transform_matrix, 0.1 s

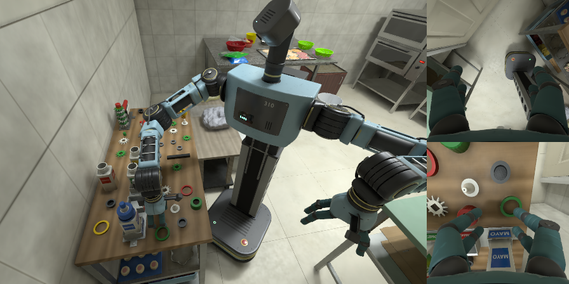R 532 -144 937, -1 0 -100, 75 67 -1, 51, tips 19 -34 131, 19 33 131, -19 34 131, -19 -34 131. L 362 341 1140, 0 0 -100, 0 -100 0, 112, tips 19 66 131, 19 -66 131, -19 -66 131, -19 66 131. Base. Camera 733 192 1628, -64 -39 -66, -56 83 5
right matrix: -0.667 0.745 -0.010 0.532 0.745 0.667 0.002 -0.144 0.008 -0.006 -1.000 0.937; gripper: 0.051; thumb: 0.019 -0.034 0.131; index: 0.019 0.033 0.131; middle: -0.019 0.034 0.131; ring: -0.019 -0.034 0.131
left matrix: 1.000 0.000 -0.001 0.362 0.000 -1.000 0.001 0.341 -0.001 -0.001 -1.000 1.140; gripper: 0.112; thumb: 0.019 0.066 0.131; index: 0.019 -0.066 0.131; middle: -0.019 -0.066 0.131; ring: -0.019 0.066 0.131
base: 0.000 0.000 0.000

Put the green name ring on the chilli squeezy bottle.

right matrix: -0.680 0.733 0.001 0.551 0.733 0.680 -0.004 -0.124 -0.003 -0.002 -1.000 0.919; thumb: 0.019 -0.033 0.131
left matrix: 1.000 -0.001 -0.001 0.362 -0.001 -1.000 0.000 0.341 -0.001 0.000 -1.000 1.140
